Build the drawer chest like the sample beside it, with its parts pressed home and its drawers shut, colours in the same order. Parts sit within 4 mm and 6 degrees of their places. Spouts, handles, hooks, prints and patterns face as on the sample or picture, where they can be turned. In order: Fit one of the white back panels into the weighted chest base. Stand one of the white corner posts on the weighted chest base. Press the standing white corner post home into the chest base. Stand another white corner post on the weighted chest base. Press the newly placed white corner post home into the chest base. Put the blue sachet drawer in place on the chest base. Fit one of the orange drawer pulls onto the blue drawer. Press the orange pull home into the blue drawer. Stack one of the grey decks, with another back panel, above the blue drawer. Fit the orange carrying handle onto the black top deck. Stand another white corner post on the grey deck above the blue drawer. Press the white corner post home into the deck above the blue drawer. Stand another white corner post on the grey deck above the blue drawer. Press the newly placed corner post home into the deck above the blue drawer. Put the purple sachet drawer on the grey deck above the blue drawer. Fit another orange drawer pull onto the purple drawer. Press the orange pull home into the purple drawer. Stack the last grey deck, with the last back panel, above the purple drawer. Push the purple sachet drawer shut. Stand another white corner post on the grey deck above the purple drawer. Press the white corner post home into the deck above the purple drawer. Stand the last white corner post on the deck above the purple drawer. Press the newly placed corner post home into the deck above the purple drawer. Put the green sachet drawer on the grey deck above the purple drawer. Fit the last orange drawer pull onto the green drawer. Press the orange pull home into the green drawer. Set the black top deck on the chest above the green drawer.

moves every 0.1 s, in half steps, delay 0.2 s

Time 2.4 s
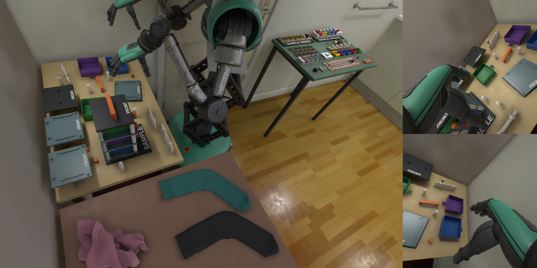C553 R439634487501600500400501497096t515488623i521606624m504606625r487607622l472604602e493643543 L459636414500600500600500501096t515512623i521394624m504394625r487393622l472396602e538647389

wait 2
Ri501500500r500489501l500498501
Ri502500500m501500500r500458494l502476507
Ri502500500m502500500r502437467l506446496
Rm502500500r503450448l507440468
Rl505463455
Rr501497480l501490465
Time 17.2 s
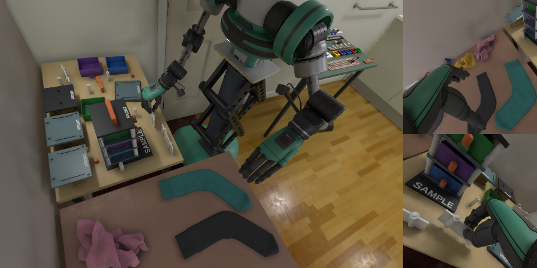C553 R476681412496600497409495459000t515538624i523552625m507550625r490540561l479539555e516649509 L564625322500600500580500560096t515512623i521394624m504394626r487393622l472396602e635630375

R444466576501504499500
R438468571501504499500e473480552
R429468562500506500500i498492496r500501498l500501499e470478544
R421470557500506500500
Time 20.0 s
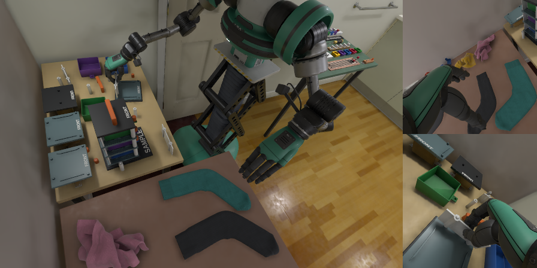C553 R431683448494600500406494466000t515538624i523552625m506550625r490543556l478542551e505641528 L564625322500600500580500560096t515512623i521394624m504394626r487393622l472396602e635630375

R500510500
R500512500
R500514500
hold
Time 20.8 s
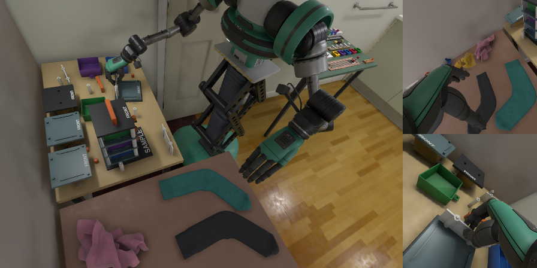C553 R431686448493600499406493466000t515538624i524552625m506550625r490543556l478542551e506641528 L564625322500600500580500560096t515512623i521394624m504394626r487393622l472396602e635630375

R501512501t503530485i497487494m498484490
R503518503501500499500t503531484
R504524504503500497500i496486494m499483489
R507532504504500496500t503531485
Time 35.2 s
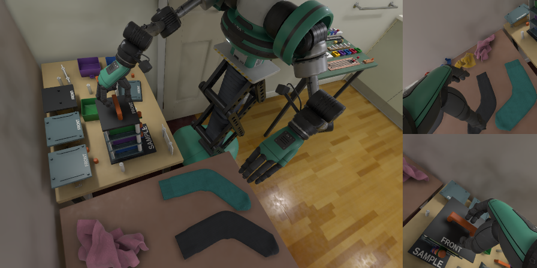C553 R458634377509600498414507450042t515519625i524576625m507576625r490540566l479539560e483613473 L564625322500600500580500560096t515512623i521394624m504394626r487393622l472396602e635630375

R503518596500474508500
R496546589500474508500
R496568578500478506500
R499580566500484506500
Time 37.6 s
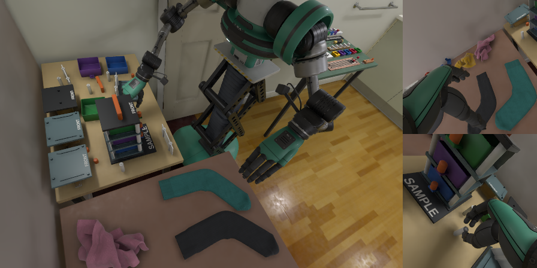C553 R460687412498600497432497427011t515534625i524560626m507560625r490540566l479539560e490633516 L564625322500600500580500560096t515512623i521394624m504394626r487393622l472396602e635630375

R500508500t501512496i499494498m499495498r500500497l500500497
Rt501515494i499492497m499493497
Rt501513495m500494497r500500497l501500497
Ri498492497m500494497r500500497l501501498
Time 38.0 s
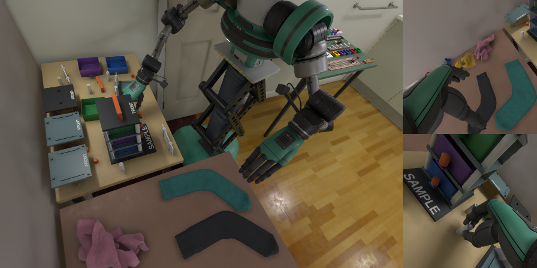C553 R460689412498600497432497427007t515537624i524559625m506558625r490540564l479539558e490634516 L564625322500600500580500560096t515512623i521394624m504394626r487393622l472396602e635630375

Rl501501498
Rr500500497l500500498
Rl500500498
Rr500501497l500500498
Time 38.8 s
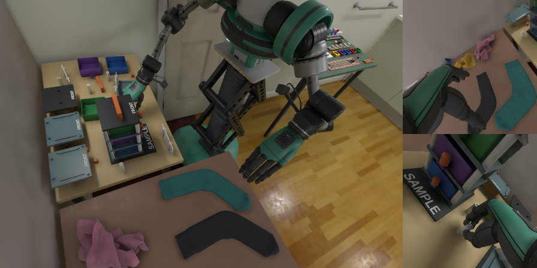C553 R460689412498600497432497427006t515537623i524558625m506558624r490541558l479540553e490634516 L564625322500600500580500560096t515512623i521394624m504394626r487393622l472396602e635630375

R500480503500502500500
R499462507499504501500
R497458523499516501500r500502499l500501500
R497468540500530500500
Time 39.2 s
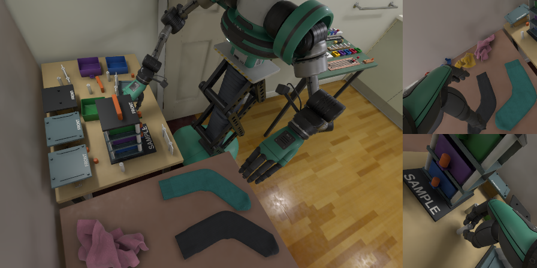C553 R460687412498600497431497428006t515537623i523558625m506558624r490541557l478541551e490633517 L564625322500600500580500560096t515512623i521394624m504394626r487393622l472396602e635630375

R494478551501536499500e504498527
R493488558501536499500e506496531
R490492564500538500500e509498534
R487492569501538501500
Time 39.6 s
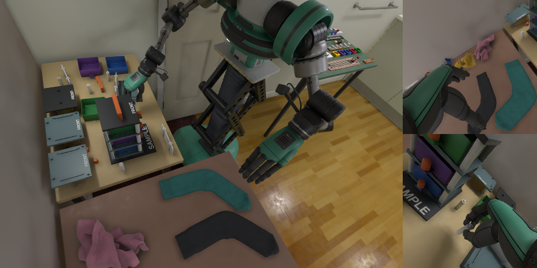C553 R458680421498600497417496444006t515537623i523558625m506558624r490543556l478542551e491633523 L564625322500600500580500560096t515512623i521394624m504394626r487393622l472396602e635630375

R485494578501538501500
R482492583500536500500
R482492586501536499500
R483492585501538499500
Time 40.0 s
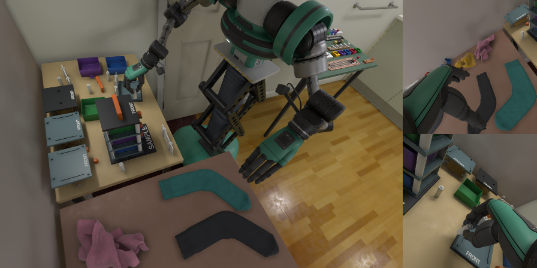C553 R455679437497600498405496469006t515537623i523558625m506558624r490543556l478542551e493631533 L564625322500600500580500560096t515512623i521394624m504394626r487393622l472396602e635630375

R489492579500538500500
R493492572501538501500
R496492564503536500500e506486523
R501492555501536499500
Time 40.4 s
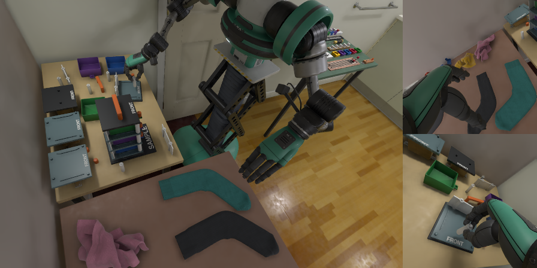C553 R452677455497600499400497497006t515537623i523558625m506558624r490543556l478542551e496628542 L564625322500600500580500560096t515512623i521394624m504394626r487393622l472396602e635630375

R504500549501536499500
R507512544501534499500
R504526527500522500500
R501536510
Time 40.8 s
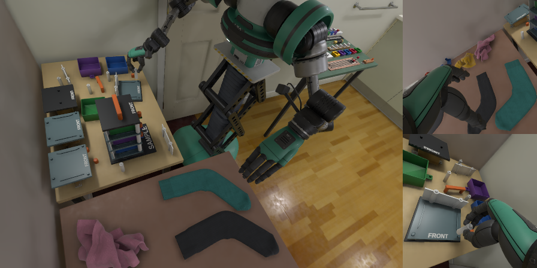C553 R453677467497600500403497524006t515537623i523558625m506558624r490543556l478542551e498627545 L564625322500600500580500560096t515512623i521394624m504394626r487393622l472396602e635630375

R499526501t500512496
R500510500
hold
Rt501507498i499494498m500497499
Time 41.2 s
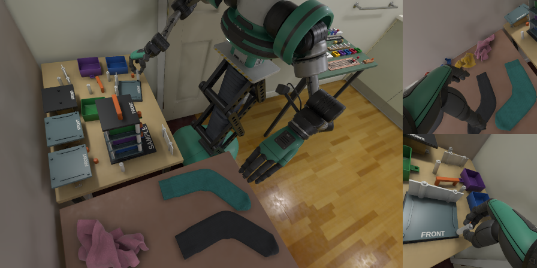C553 R453682469497600500405497530006t514537623i523558625m506558624r490543556l478542551e500628545 L564625322500600500580500560096t515512623i521394624m504394626r487393622l472396602e635630375

hold
R499500499499500501500
R499502499t501508498
R500504500499500501500
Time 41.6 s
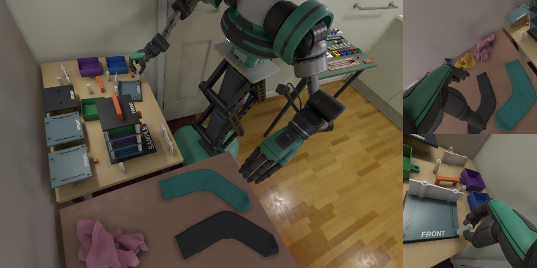C553 R453682469497600500405497530007t514536624i524558625m506558624r490543556l478542551e500628545 L564625322500600500580500560096t515512623i521394624m504394626r487393622l472396602e635630375

R500506500
R500508500
R500510500
R500512500
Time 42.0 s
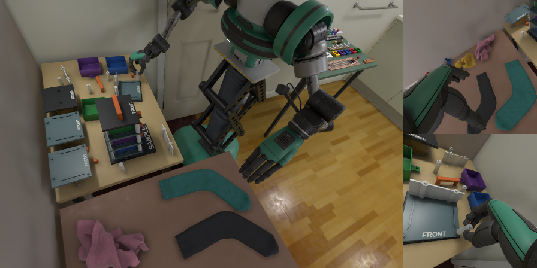C553 R453684469496600500405496530007t514536624i524558625m506558624r490543556l478542551e500629545 L564625322500600500580500560096t515512623i521394624m504394626r487393622l472396602e635630375

R500514500
hold
R501504501t502509497m500496498
Rt502511497i499494498m500495498
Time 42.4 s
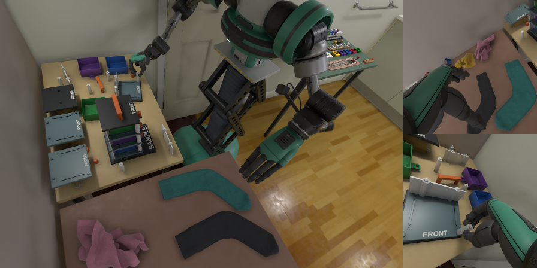C553 R453686469496600499405496530007t514536624i524558625m506558624r490543556l478542551e501629545 L564625322500600500580500560096t515512623i521394624m504394626r487393622l472396602e635630375

Rt502512496i499493498
Rt502510497i499494498m500496498
R501500501t500503499i499498499m500498499
R501498501t500499500i500501500m500501500
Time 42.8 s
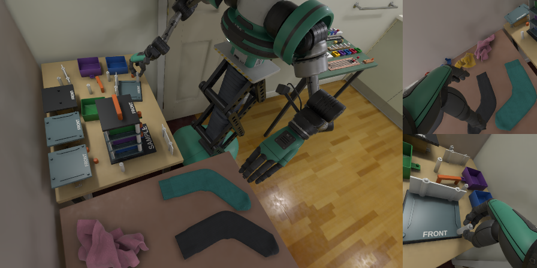C553 R453686469496600499405496530006t514537624i524558625m506558624r490543556l478542551e501629545 L564625322500600500580500560096t515512623i521394624m504394626r487393622l472396602e635630375

Rt500498500i500501500m500501500
Rt500498500i500502500m500502500
Rt500498500i500503500m500503500
Rt500494500i500506500m500506500r500499501l500499501
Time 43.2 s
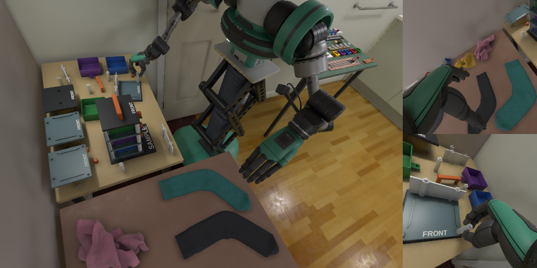C553 R453686469496600500405496530010t514535624i524559625m506559624r490543556l478542551e501629545 L564625322500600500580500560096t515512623i521394624m504394626r487393622l472396602e635630375

R500498500t501488500i500511500m500512500r500500503l500500503
R500494500t501485500i500514500m500514500r500499504l501498505
R500482500m500510501r500497505l500499503
R501468499r500497504l501498504
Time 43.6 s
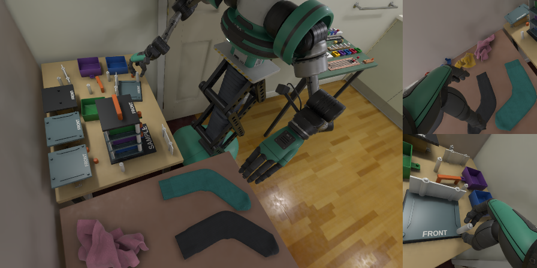C553 R453685469496600500405496530028t514526624i524568625m506569624r490543558l478541553e501629545 L564625322500600500580500560096t515512623i521394624m504394626r487393622l472396602e635630375

R511464500500500497500r500498504l501499504e489488506
R524470501500500494500r500500502l501499503
R530482501501500493500r500500502l500500502
R528492500501500493500
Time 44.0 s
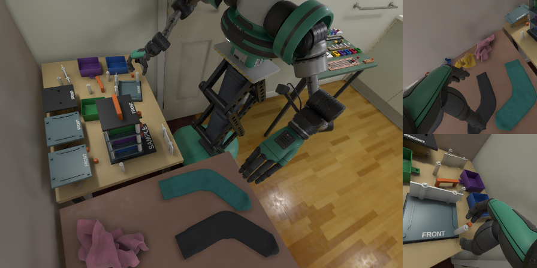C553 R455679469497600499405498530044t515518624i524576625m506576625r490539564l479539558e499627546 L564625322500600500580500560096t515512623i521394624m504394626r487393622l472396602e635630375

R518498499r500501502
hold
R501500501
hold
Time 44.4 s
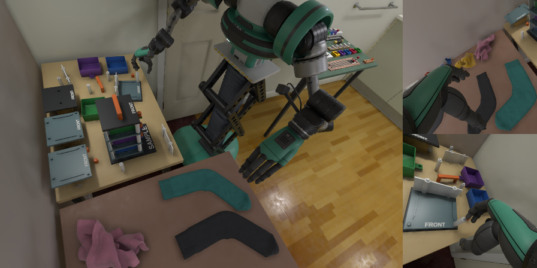C553 R460678469501600500405501530044t515517624i524576625m506576625r490540566l478539560e500628546 L564625322500600500580500560096t515512623i521394624m504394626r487393622l472396602e635630375

hold
R500504500
R499510501
R499514501
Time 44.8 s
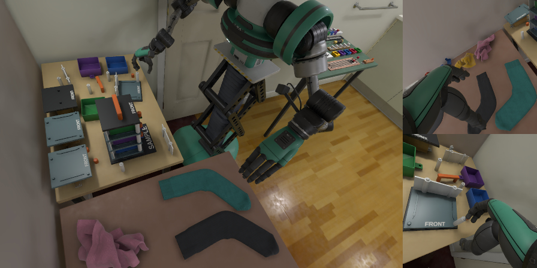C553 R460678469501600500405501530044t515517624i524576625m506576625r490540566l478539560e500627546 L564625322500600500580500560096t515512623i521394624m504394626r487393622l472396602e635630375

R501514501
R504516501
R506520503500500497500i500500501
R506526503503500494500
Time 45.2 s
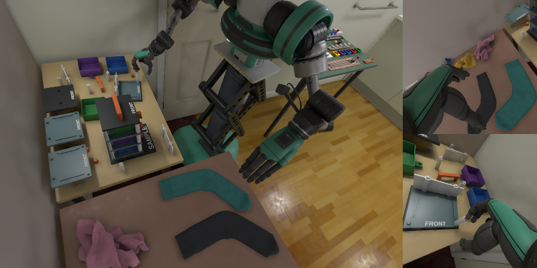C553 R460680469500600500405500530044t515517624i524576625m506576625r490540566l478539560e500628547 L564625322500600500580500560096t515512623i521394624m504394626r487393622l472396602e635630375

R507532504
R507536504i499499501
R508536506
R508536506i499499502
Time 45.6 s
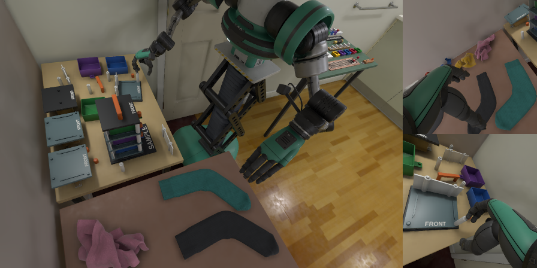C553 R460680469498600500405498530044t515517624i524577624m506576625r490540566l478539560e501628546 L564625322499600500580501560096t515512623i521394624m504394626r487393622l472396602e635630375

hold
hold
R504524504
R503514503501500490500i500498502
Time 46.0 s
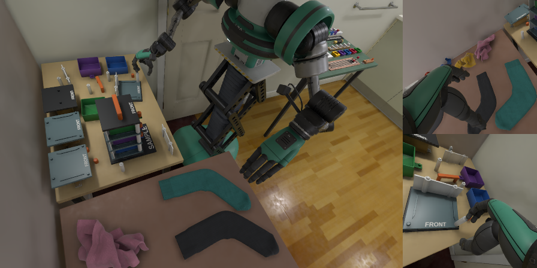C553 R460680469497600500405497530044t515517624i523577625m506576625r490540566l478539560e501628546 L564625322499600500580501560096t515512623i521394624m504394626r487393622l472396602e635630375

R499506501500500492500
R497498500
R497482500500498494500
R494466494500494497500i500498499
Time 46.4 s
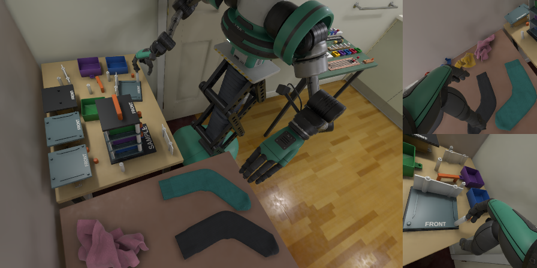C553 R460680469499600500405499530044t515517624i523576627m506576625r490540566l478539560e500628546 L564625322500600500580500560096t515512623i521394624m504394626r487393622l472396602e635630375

R483460477500484500500i500500499
R473466462500472500500i500501499
R467478453501466499500e472488483
R463486452500464500500
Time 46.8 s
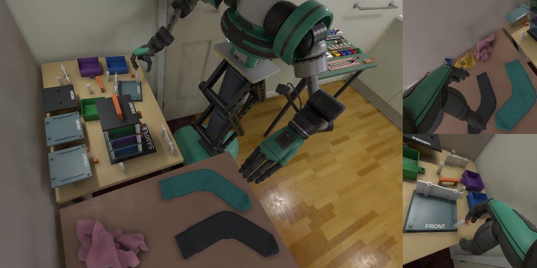C553 R457673466500600500402500522043t515517624i523575626m506576625r490540566l478539560e497627545 L564625322500600500580500560096t515512623i521394624m504394626r487393622l472396602e635630375

R466490455499462501500
R467492459499462501500
R469492463500464500500
R470492468500464500500
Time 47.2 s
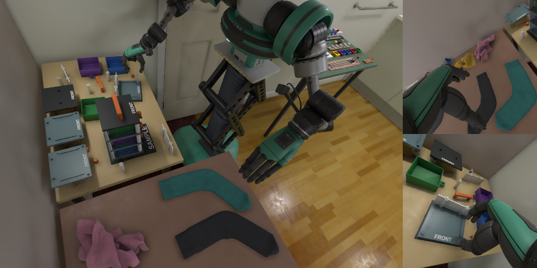C553 R450671456500600500400500495044t515517624i523576626m506576625r490540566l478539560e492624542 L563625322500600500580500560096t515512623i521394624m504394626r487393622l472396602e635630375

R473492470499462501500
R472494475499462501500
R473494479497464500500
R476494482497464500500
